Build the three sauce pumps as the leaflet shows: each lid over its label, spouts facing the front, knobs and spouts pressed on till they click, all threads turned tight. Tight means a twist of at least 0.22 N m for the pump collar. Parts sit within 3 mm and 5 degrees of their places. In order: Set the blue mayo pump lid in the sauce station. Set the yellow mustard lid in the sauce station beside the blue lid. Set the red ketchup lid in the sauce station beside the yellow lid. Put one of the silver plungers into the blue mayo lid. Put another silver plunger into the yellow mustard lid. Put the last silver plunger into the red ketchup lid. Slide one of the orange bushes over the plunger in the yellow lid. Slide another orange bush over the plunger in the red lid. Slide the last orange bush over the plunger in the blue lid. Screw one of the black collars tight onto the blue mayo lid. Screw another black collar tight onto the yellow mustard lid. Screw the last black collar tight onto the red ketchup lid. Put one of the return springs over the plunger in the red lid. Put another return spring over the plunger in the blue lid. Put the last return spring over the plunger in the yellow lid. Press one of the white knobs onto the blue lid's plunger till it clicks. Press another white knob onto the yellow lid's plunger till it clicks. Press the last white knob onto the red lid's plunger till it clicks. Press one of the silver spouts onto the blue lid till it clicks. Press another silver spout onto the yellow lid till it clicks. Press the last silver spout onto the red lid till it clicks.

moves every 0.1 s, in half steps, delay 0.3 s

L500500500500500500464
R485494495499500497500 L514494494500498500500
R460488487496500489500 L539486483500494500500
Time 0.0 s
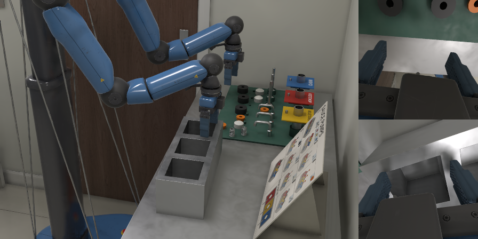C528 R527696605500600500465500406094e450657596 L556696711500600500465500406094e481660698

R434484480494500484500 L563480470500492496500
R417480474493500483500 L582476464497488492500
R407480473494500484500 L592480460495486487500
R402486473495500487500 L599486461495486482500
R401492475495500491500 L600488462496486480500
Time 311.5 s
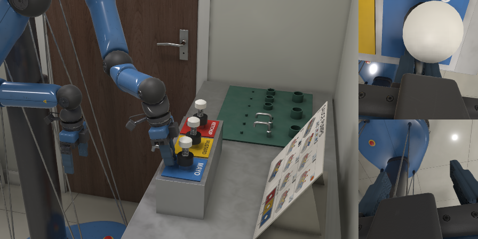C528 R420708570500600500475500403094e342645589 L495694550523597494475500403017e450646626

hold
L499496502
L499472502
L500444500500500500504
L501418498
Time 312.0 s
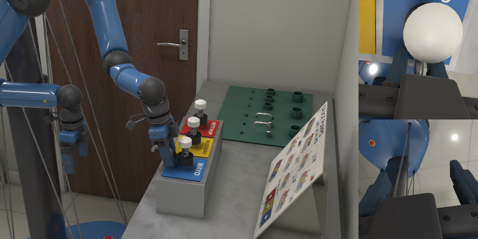C528 R420708570500600500475500403094e342645589 L495693550523597494475500403032e450646626

L504406502
L518408513
L537422529501500498500
L560448546500500496500
L576474559499500493500
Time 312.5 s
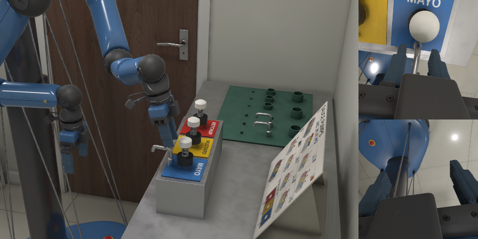C528 R420708570500600500475500403094e342645589 L496674551523597493475499403036e451644624

L581496568499500493500
L580508569498500495500
L577518570500500496500
L574522571501500494500
L570526571498500495500
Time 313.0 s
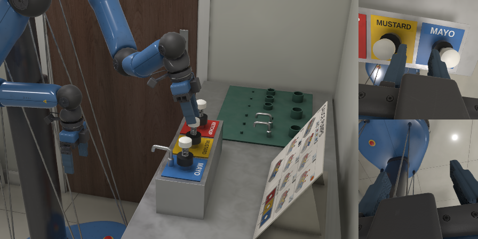C528 R420708570500600500475500403094e342645589 L514665565527596492474500403036e458644628

L567528572498500495500
L566532574500500496500
L566536576500500496500
L562536579498500495500
L558536579
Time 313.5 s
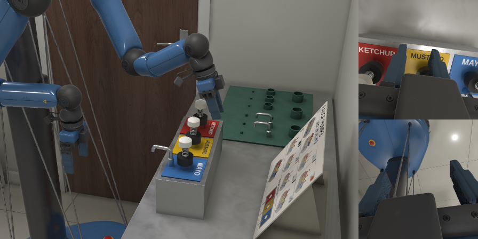C528 R420708570500600500475500403094e342645589 L534672585532594491474500403036e464649641

L555534580500498496500
L554536581500498496500
L553536583500500496500
L552534585500500496500
L550532586498500495500
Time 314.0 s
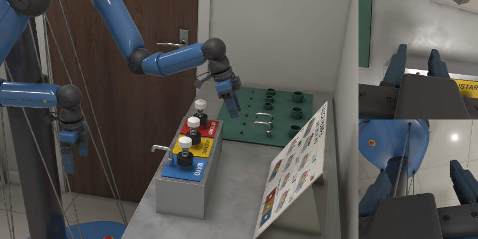C528 R420708570500600500475500403094e342645589 L551682607535593491475500403036e467653652

L550530586498500495500
L551532584500500496500
L551534582500500496500
L553542574500500496500
L553548565500500496500
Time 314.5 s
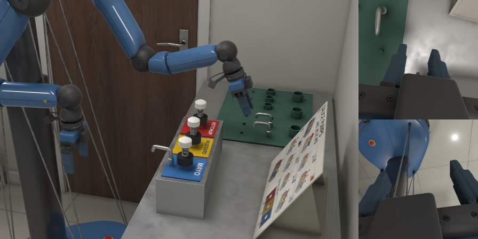C528 R420708570500600500475500403094e342645589 L564691628538592489474499403036e469655663

L543548540
L527540517
L512522503
hold
L501498498
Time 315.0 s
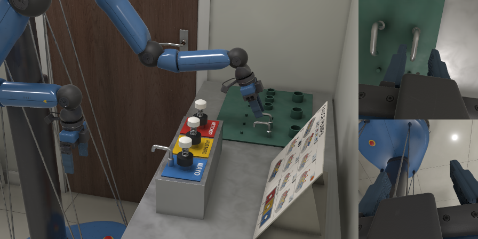C528 R420708571500600500475500403094e342645589 L579704647541591489474500403036e476652669

hold
L500500500
hold
hold
L508518497
L517536497
